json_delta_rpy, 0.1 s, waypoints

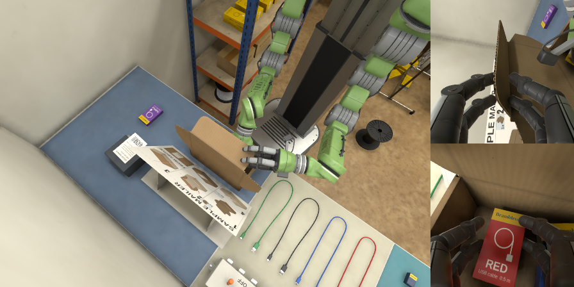R 641 94 852, 57 31 -76, 48 -88 0, 45, tips 18 -31 146, 18 30 146, -18 33 147, -18 -33 147. L 648 138 1060, 63 -77 -8, -17 -4 -99, 12, tips 18 16 147, 18 -13 145, -18 -16 147, -18 16 147. Base. Camera 909 271 1763, -28 -30 -91, -76 65 2

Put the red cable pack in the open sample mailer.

{"right": {"position": {"x": -0.5, "y": 0.1, "z": -2.6}, "rotation": {"roll": -0.2, "pitch": 0.1, "yaw": 0.1}, "grip": 0.37, "thumb": {"thumb_x": 0.0, "thumb_y": -0.5, "thumb_z": 0.1}, "index": {"index_x": 0.0, "index_y": 0.7, "index_z": -0.1}, "middle": {"middle_x": 0.0, "middle_y": -38.9, "middle_z": -14.9}, "ring": {"ring_x": 0.0, "ring_y": 38.4, "ring_z": -14.4}}, "left": {"position": {"x": 3.8, "y": 2.8, "z": 7.1}, "rotation": {"roll": -2.1, "pitch": 9.0, "yaw": -0.2}, "grip": 0.09, "thumb": {"thumb_x": 0.0, "thumb_y": -0.9, "thumb_z": -0.7}, "index": {"index_x": 0.0, "index_y": -0.4, "index_z": -0.5}, "middle": {"middle_x": 0.0, "middle_y": -0.7, "middle_z": 0.4}, "ring": {"ring_x": 0.0, "ring_y": -3.3, "ring_z": -0.7}}, "base": {"forward": -0.5, "left": 0.0, "turn_left": 0.0}}
